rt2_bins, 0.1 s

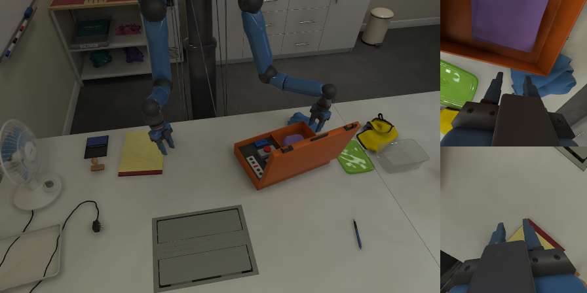R 487 -235 150, 18 19 -97, 71 -71 0, 39. L 389 524 75, 0 -7 -100, -95 -32 2, 45. Base. Camera 1445 -150 1182, -67 11 -74, 17 99 0

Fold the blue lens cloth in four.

0 128 128 128 128 128 128 148 127 127 121 127 129 128 131 128 128 128
